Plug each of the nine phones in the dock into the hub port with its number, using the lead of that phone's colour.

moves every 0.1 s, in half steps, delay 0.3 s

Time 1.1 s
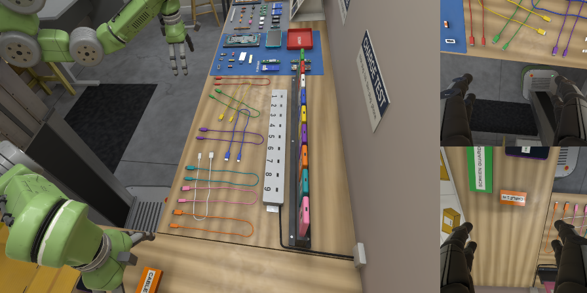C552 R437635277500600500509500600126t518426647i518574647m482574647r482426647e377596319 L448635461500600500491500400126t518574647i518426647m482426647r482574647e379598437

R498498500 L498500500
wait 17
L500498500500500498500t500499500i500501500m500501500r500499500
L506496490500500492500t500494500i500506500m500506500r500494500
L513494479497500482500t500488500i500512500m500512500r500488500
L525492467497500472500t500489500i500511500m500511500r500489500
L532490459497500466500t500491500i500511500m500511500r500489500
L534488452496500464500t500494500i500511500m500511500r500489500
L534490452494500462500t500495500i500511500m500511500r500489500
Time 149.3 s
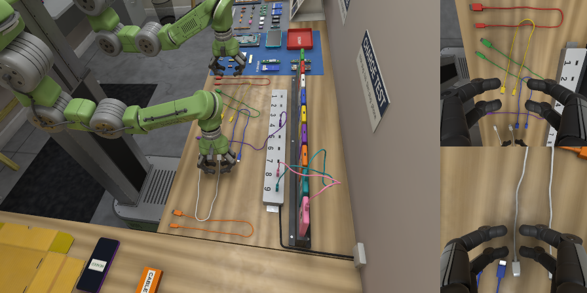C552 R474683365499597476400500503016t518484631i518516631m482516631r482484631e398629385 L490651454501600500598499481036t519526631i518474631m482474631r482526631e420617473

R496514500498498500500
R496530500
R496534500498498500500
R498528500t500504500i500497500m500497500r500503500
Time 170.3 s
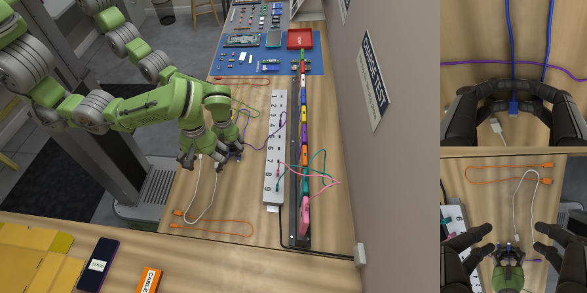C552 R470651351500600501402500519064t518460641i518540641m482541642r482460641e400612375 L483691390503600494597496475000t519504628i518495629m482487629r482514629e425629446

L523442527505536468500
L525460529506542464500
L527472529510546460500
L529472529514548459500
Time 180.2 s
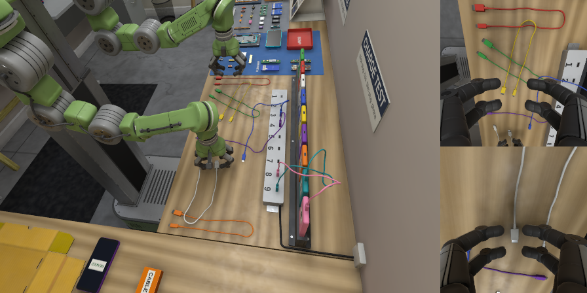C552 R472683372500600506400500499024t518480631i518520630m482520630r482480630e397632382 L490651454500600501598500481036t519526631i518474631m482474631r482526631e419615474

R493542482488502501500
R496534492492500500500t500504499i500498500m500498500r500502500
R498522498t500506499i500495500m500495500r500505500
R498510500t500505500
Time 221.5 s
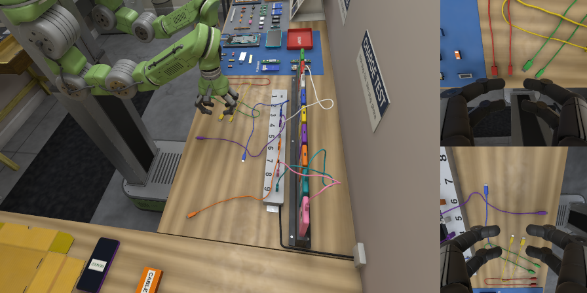C552 R480651407500600500402500518036t519474630i518526631m482526631r482474631e408617417 L472664491494600496481495402024t519521631i518480630m482480630r482520631e406624515

hold
hold
hold
hold
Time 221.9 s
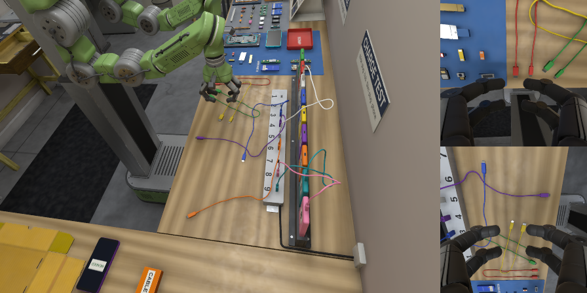C552 R482651419500600500402500518036t519474630i518526631m482526631r482474631e411617428 L475664503494600496481495402024t519521631i518480630m482480631r482520631e408624526

hold
hold
hold
hold
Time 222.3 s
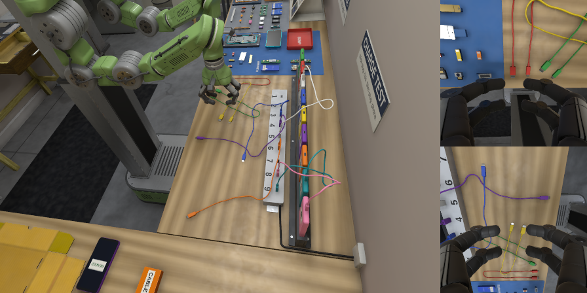C552 R482652416500600501402500518036t519474630i518526631m482526631r482474631e411617428 L474664500494600497481496402024t519521631i518480630m482480631r482520631e408624526

hold
L504520496
L510544494
L516566491e510534496
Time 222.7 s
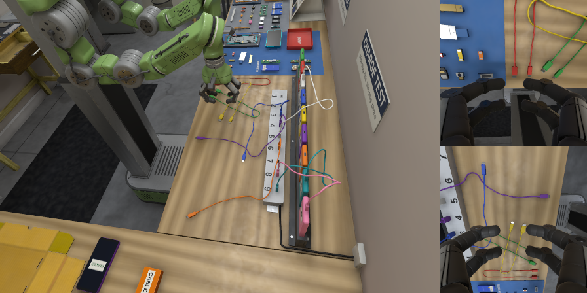C552 R482651418500600501402500518036t519474630i518526631m482526631r482474631e411617428 L475664501494600497481496402024t519521631i518480630m482480631r482520631e408624526

L518574489e508526496
L514566489
L510548492
L504526496498502498500
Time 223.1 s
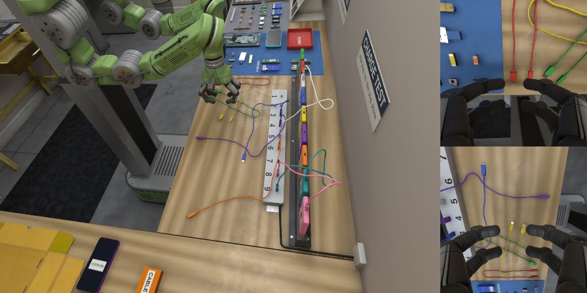C552 R482651417500600501402500518036t519474630i518526631m482526631r482474631e411617428 L477672500494600497481496402024t519521631i518480630m482480631r482520631e409629525

hold
hold
hold
L498518502500498500500
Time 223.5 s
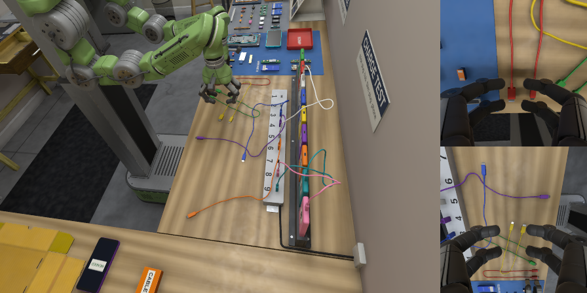C552 R482652417500600501402500518036t519474630i518526631m482526631r482474631e411617428 L479683498494600497481495402024t519521631i518480630m482480631r482520631e411633525

L498538504
L498542504502498500500
L498530502t500495499i500502500m500503500r500497500
L498518502t500493499i500505500m500505500r500495500
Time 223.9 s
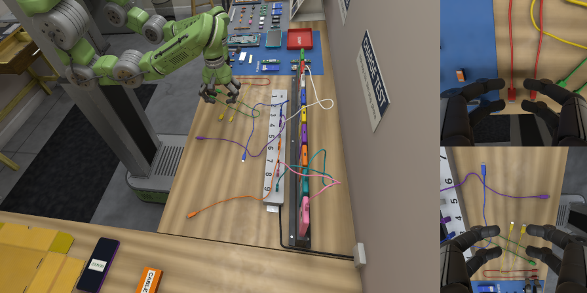C552 R482651417500600501402500518036t519474630i518526631m482526631r482474631e411617428 L479685498494600496481495402024t519521631i518480630m482480631r482520631e411634525

L498508502t500494500m500505500r500495500
L496508500i500503501m500505500r500495500
Lt500498500i500503501m500505500r500495500
Lt500498500i500503501m500500499r500500501
